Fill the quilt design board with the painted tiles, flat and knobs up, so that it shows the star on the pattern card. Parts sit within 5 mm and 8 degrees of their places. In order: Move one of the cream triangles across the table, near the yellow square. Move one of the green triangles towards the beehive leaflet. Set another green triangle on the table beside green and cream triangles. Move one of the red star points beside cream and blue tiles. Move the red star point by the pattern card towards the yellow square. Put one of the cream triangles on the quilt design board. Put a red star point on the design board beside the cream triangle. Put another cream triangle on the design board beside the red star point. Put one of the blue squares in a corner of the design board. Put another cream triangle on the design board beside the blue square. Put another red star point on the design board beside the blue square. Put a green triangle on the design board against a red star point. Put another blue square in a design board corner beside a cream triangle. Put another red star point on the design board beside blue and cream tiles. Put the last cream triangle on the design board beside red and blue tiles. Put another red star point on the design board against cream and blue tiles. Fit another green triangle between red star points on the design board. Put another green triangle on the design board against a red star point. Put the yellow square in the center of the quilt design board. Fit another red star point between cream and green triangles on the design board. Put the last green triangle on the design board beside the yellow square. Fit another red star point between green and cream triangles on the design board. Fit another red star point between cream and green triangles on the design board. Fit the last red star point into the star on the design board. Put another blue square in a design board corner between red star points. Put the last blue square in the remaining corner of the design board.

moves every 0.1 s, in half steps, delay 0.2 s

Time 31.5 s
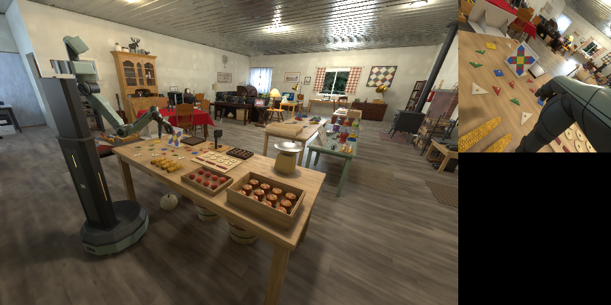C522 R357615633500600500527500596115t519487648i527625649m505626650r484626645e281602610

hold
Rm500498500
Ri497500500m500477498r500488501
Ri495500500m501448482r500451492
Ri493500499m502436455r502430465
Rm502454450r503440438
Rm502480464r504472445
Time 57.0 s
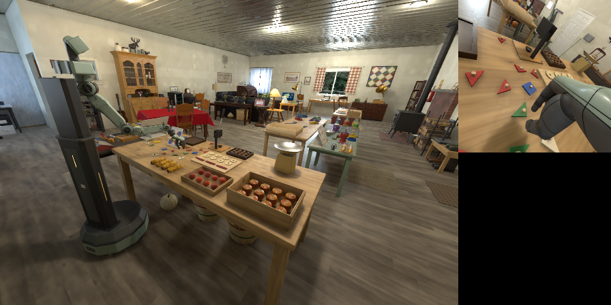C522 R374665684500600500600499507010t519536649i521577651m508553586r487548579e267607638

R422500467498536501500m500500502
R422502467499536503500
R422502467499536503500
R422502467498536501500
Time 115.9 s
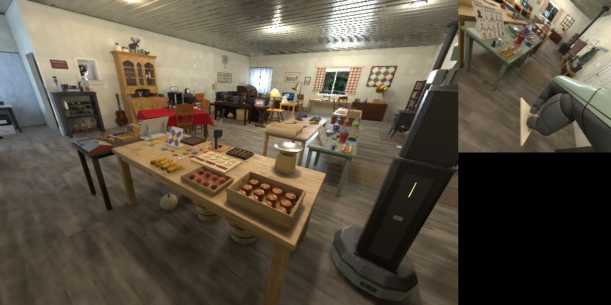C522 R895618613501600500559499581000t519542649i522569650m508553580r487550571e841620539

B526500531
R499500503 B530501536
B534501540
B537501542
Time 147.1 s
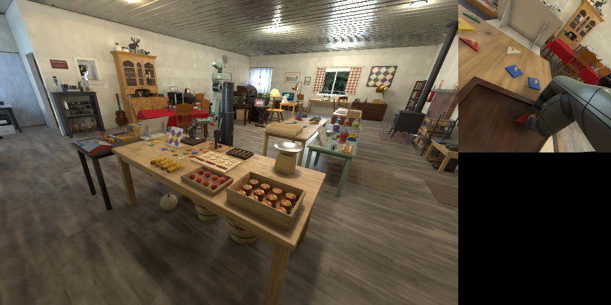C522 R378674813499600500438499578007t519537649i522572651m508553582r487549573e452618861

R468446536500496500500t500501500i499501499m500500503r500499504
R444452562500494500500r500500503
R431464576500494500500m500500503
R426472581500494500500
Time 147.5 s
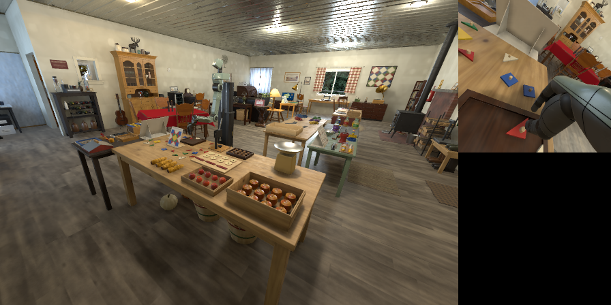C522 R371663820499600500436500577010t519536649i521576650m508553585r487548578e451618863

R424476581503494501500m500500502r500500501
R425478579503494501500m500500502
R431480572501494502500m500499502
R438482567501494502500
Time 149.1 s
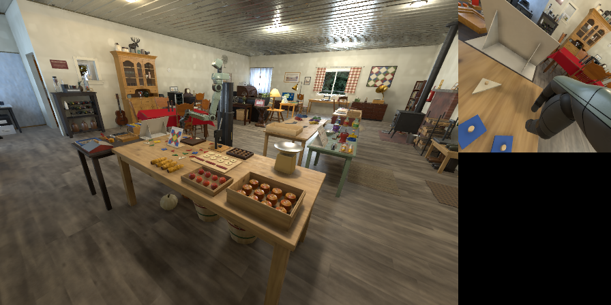C522 R339653845499600500430499571010t519536649i521577650m508552590r487548580e440617862

B552500500
B551500500
B547500500
B539500500
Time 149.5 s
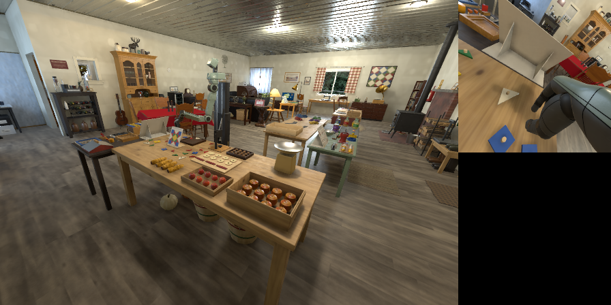C522 R326654826499600500430499571010t519536649i521577650m508552590r487548580e427617844

B528500500
B514500500
hold
hold
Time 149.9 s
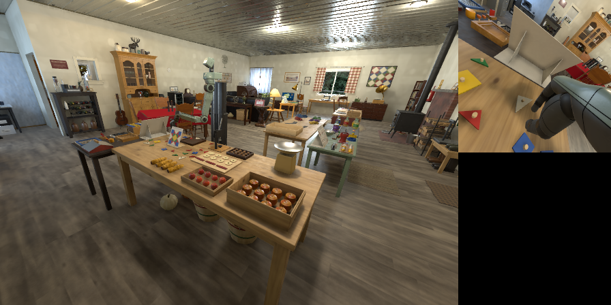C522 R318654815499600501430499571010t519536649i521577650m508552590r487548580e419617833

hold
hold
hold
hold
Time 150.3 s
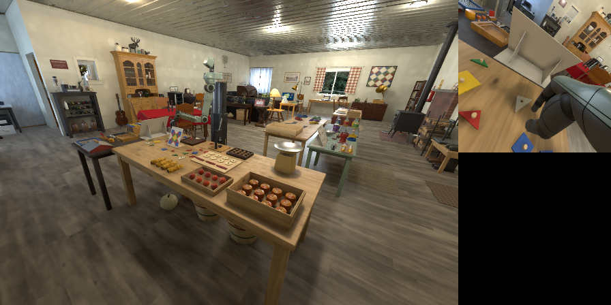C522 R319654816499600500430499571010t519536649i521577650m508552590r487548580e419617833

hold
hold
hold
R496502502
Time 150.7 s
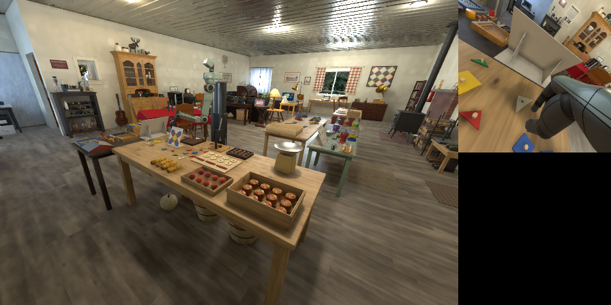C522 R319654816499600500430499571010t519536649i521577650m508552590r487548580e419617833

R480510513
R461522530
R441532544
R429540551
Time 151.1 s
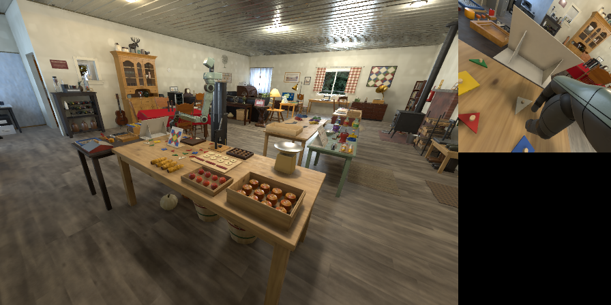C522 R315656819499600500430499571010t519536649i521577650m508552590r487548580e417617834

R432544549
R444546542
R467544525
R489538509
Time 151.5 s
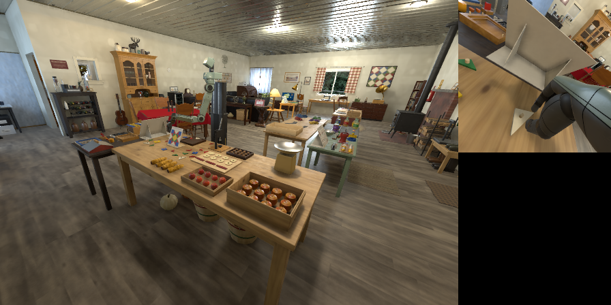C522 R300666830500600500430500571010t519536649i521577650m508552590r487548580e408614834

R498522501
hold
hold
R500500500
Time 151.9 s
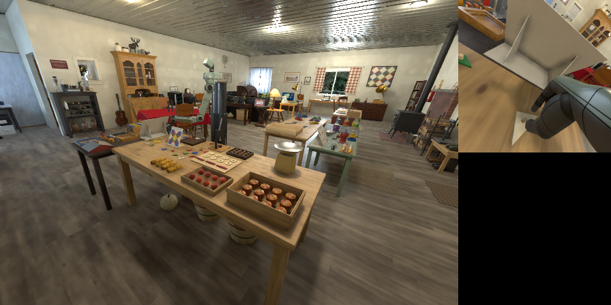C522 R299671831499600500430499571010t519536649i521577650m508552590r487548580e407614834

R500504500
R499518498
R498534495
R498536496
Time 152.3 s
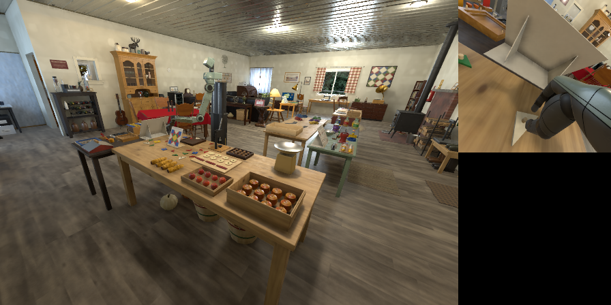C522 R299673831499600500430499571010t519536649i521577650m508552590r487548580e407614834

R499528498
R500514500
hold
hold
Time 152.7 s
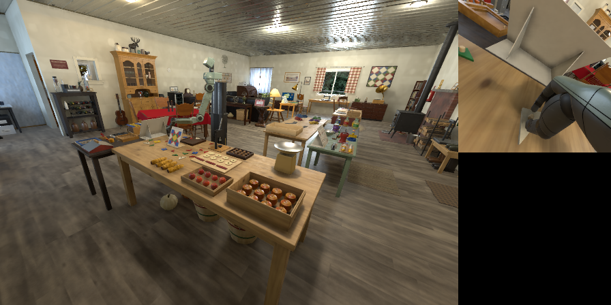C522 R298679830499600500430499571010t519536649i521577650m508552590r487548580e406614834

Rt500503500i500499500
Rt500506500i500496500
hold
Rt500506500i500496500
Rt500505500i500495500
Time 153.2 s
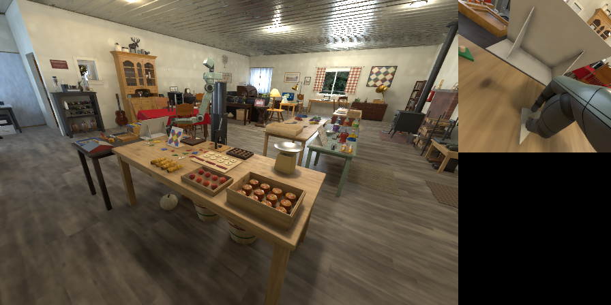C522 R298679830499600500430499571005t519540649i521575650m508552590r487548580e406614834

Rt500505500
Rt500501500i500499500
Rt501505498i501496498m500500498r500500498
R500498500t501506498i501495498m500499496r500500496
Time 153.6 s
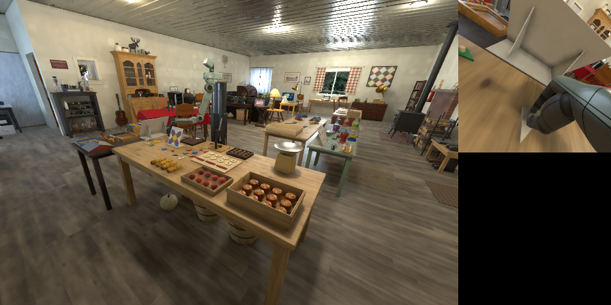C522 R298679830499600500430499571000t519543650i521571651m508552590r487548580e406614834

R500474500t501507498i501494499
R504448498500498500500m500500496r500500496
R515438495500488500500m500500496r500500497
R528442490500476500500i501494498m500500496r500500497
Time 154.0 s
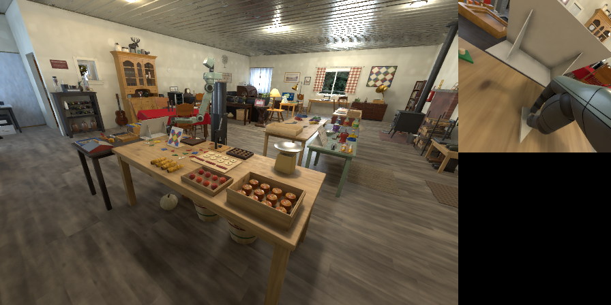C522 R299673830499600500429499571000t520544649i521571651m508552585r487548576e407614834

R538462488500468500500
R540482487500464500500t500506498m500501498r500501498
R540496487500464500500
R539500485500464500500
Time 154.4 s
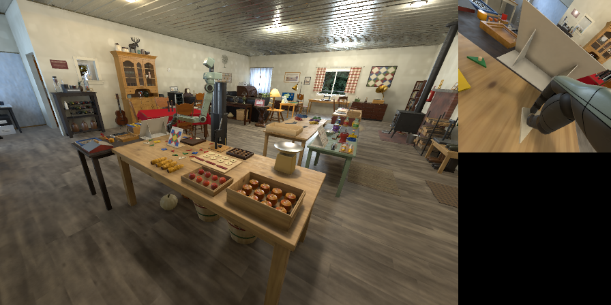C522 R306665828498600500416498554000t520544649i522571650m508552581r487549572e418617837

R541500484500464500500
R542500486499464498500
R542502486499464498500
R540502487500464500500
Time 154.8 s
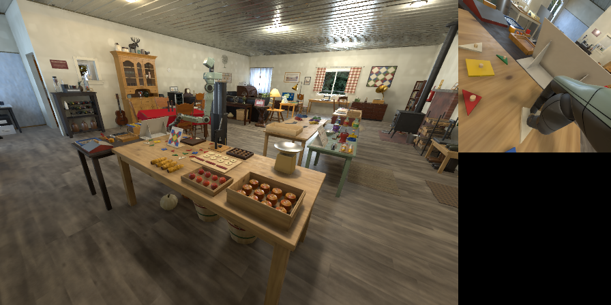C522 R315664824499600500404499528000t519544649i522571650m508553581r487549572e429619840

R540500487500464500500
R540500487500466500500
R539500485500466500500
R541502484499464498500
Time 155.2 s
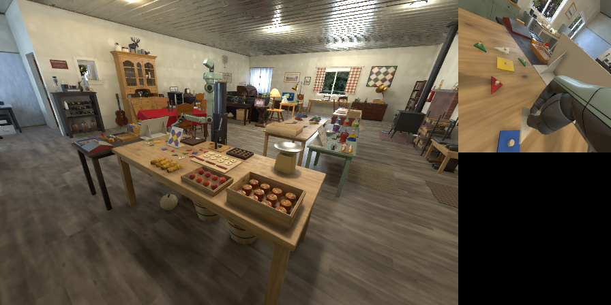C522 R324665821498600501400498501000t519544649i522571650m508553581r487549572e439620843

R540502487499464498500
R540500487500464500500
R540500487500464500500
R542502486499464498500
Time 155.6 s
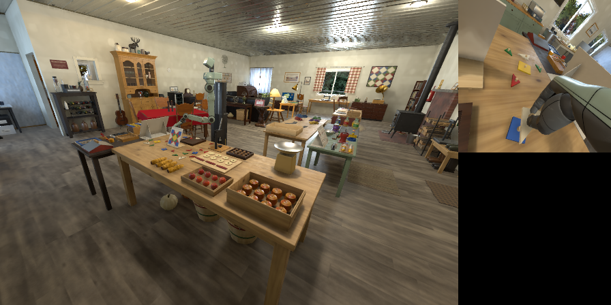C522 R333665818498600501403499474000t519544649i522571650m508553581r487549572e446619844

R539502485499466498500
R540500487499466498500
R540500487499464498500
R540502487499464498500
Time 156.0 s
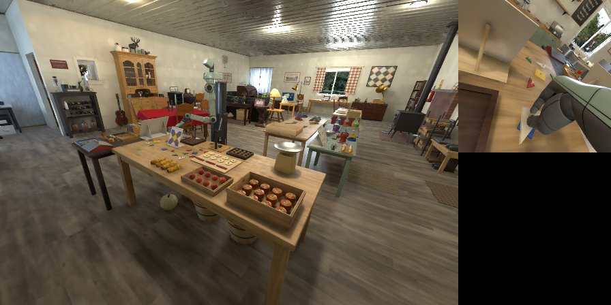C522 R342665815498600501414499449000t519544649i522571650m508553581r487549572e451619844

R542502486499464498500
R541500484500464500500
R539500485500464500500t502506498m500500499r500501499
R540500487499464498500
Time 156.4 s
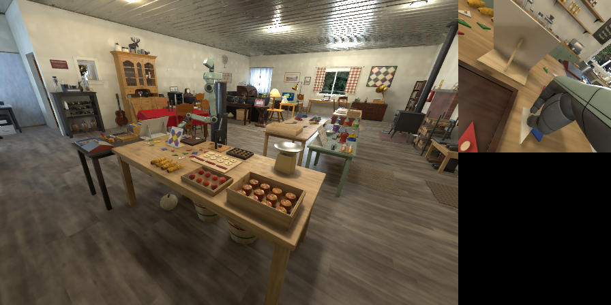C522 R351665811498600501431499427000t519544649i522571650m508553581r487549572e454619844

R540502487499466498500
R540502487501466497500
R540500487501464497500
R539500485499464498500
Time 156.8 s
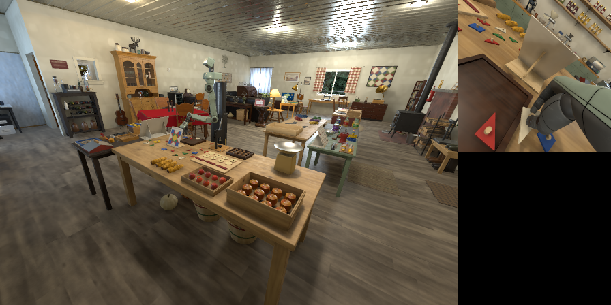C522 R360665808498600501453500412000t520544649i522571650m508553580r487550571e456618844

R536502487499468498500
R532504488501472497500
R521514493501482497500
R507524497499492498500
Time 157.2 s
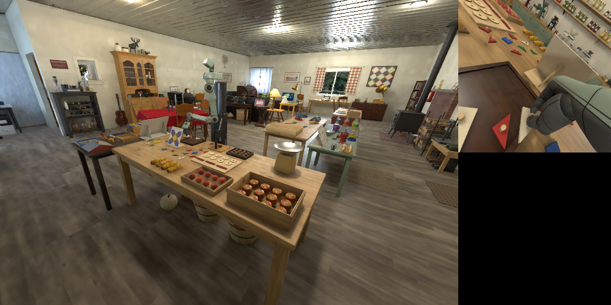C522 R368665805498600501476500403000t520544649i522571650m508553580r487550571e456618845

R502518499
R500506500
hold
hold
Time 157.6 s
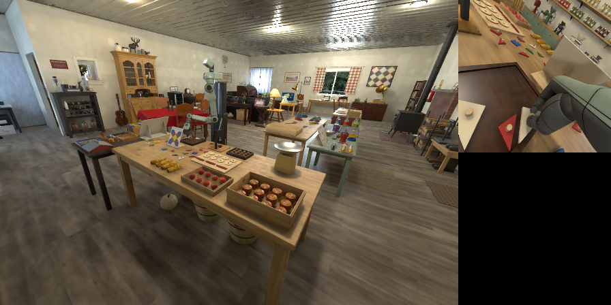C522 R369669805499600500480500402000t520544649i522571650m508553580r487550571e456618845

R501510502
R502520504500498500500
R501520502
R500514500
R500510500
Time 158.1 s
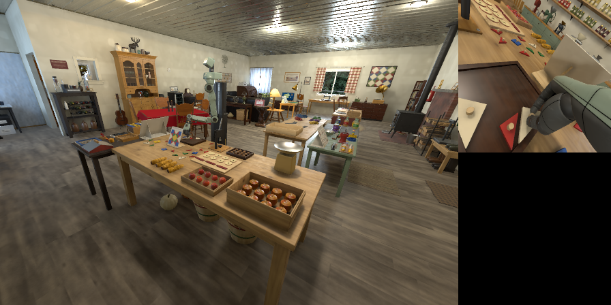C522 R369672805499600500481500402000t520544649i522571650m508553580r487550571e456618844

R501508502
R503506507
R504504514
R503502512
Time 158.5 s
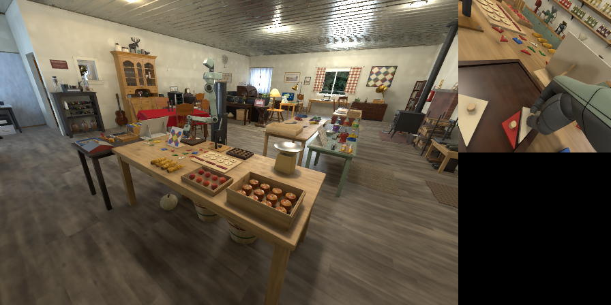C522 R369674806499600500481500402000t520544649i522571650m508553580r487550571e456618844

R500502504
R500502500
Rt500506499
hold
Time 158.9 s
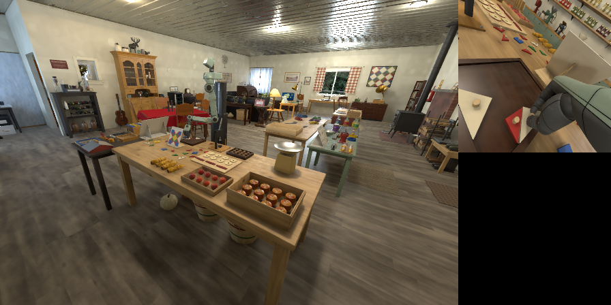C522 R370675808499600500481500402000t520544649i522570650m508553580r487550571e457618844

hold
Rt500503499i500497499
R500498500t500500499i500499500
Rt500499500i500501500
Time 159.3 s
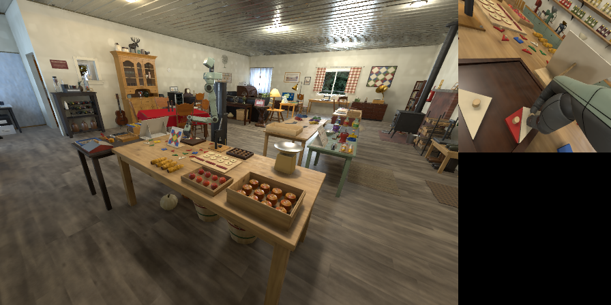C522 R370675808499600500481500402000t520544649i522570650m508553580r487550571e457618844

hold
Rt500499500i500501500
Ri500502500
Rt500495500i499505500m500500501
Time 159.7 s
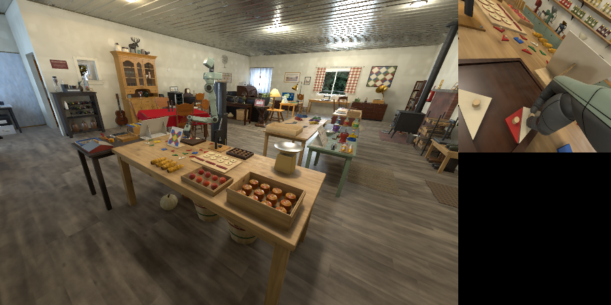C522 R370674808499600500481500402001t520542649i522572650m508553580r487550571e457618844

R500494500t500494500i499505500m500500503r500499504
R500472500i499503500r500499506
R499446494m500500503r500499506
R492430473500506500500m500500503r500499505
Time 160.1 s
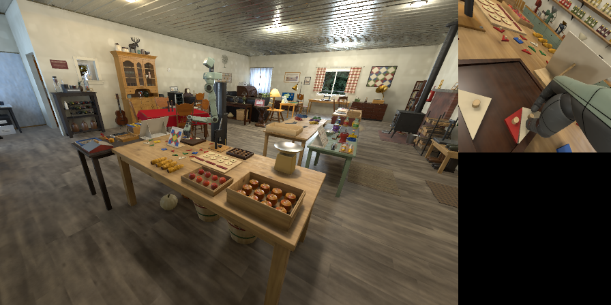C522 R370672808499600500481500402009t519537649i521577650m508553582r487549574e457618844

R485424450500514500500
R477422438500520500500m499500503
R475420434500526500500
R475420434498528501500m500500503r500500501
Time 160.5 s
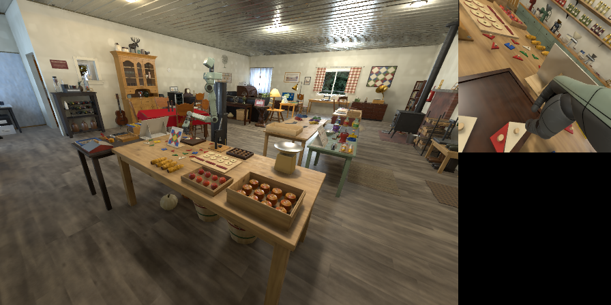C522 R367655798499600501471500404010t519536649i521577650m508553585r487548579e453619846

R477420434498528501500
R476420432497530499500m500500502
R475420432497530499500m500500502
R473420433498528501500
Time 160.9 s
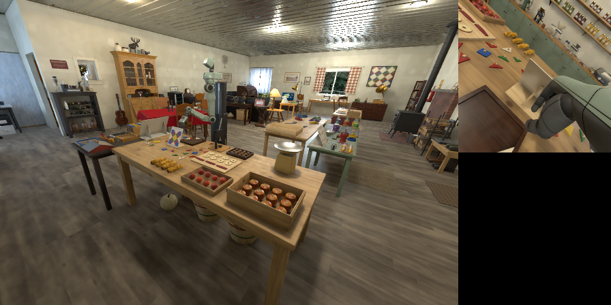C522 R361638784499600501451500413010t519536649i521577650m508553588r487548580e442620844

R474422431498530501500
R470432428498532501500
R466446423500534500500
R459472422500534500500
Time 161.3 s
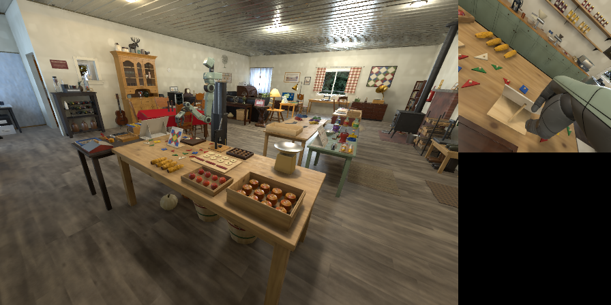C522 R355621768499600500432499427010t519536649i521577650m508553590r487548580e426618833

R455500422498534501500
R452528425498534501500
R449550429498534501500
R449566435499532503500
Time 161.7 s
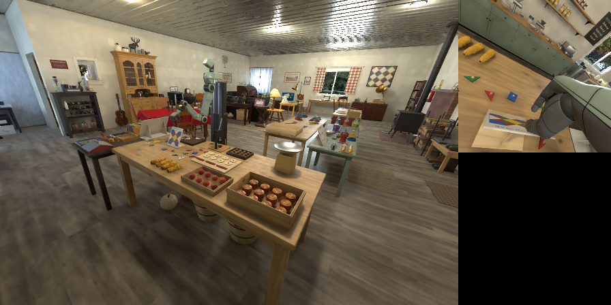C522 R345620751500600501415500447010t519536649i521577650m508553590r487548580e417615820

R450574437499530503500
R449576439499530503500
R450576441499528503500
R454572446499526503500
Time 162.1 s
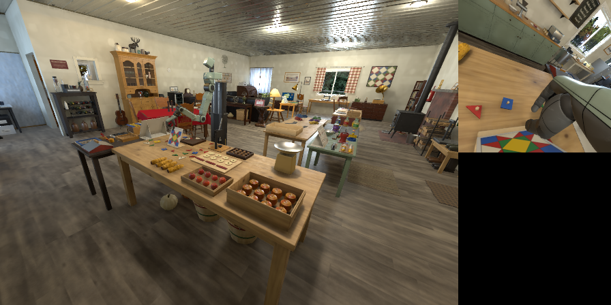C522 R334635737500600501405500469010t519536649i521577650m508553590r487548580e412611811

R459566450499524503500
R464564457497522503500
R468564462496520502500
R472566466498518501500
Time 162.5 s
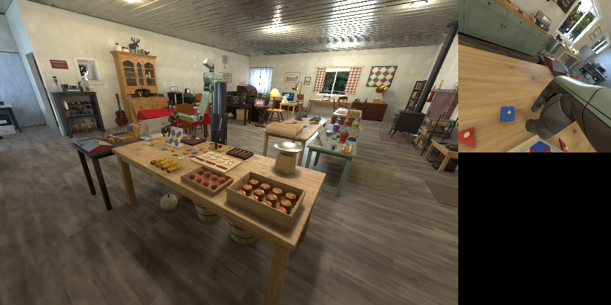C522 R325649725499600501401499488010t519536649i521577650m508553590r487548580e406605801

R475568472499514503500
R480572480499510503500
R488568488498508501500
R495556498
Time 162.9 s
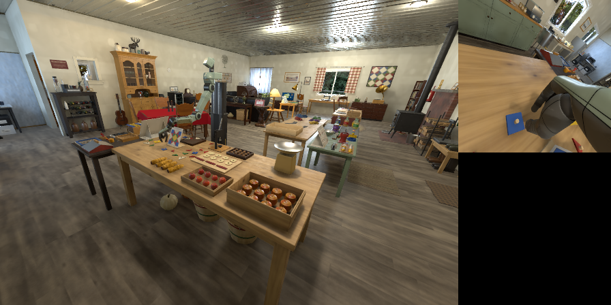C522 R319663718499600501400499499010t519536649i521577650m508553590r487548580e401597792

R499538503
R500520504
hold
hold
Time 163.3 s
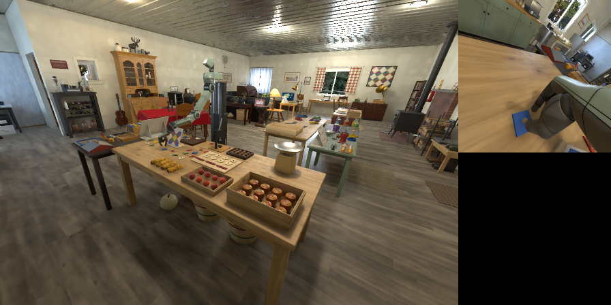C522 R318672718499600500400499501010t519536649i521577650m508553590r487548580e399595789

hold
R500518500
R502534499
R503534501
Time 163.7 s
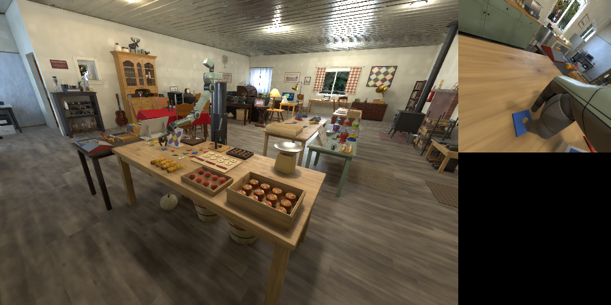C522 R318673718499600500400499501010t519536649i521577650m508553590r487548580e399595789

R501526502
R498514501
R500504500500500500500
hold
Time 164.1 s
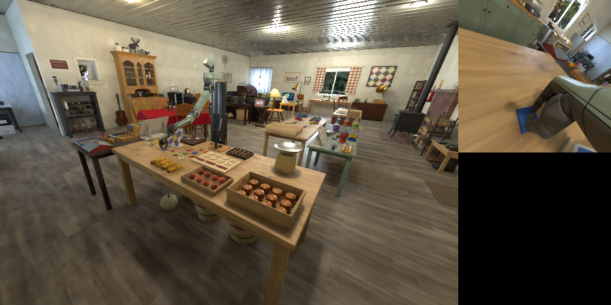C522 R318679718499600500400499501010t519536649i521577650m508553590r487548580e398593787

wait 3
Rt500504500i501496500
R500500500t500506500i501494500
hold
Rt500506500i501494500
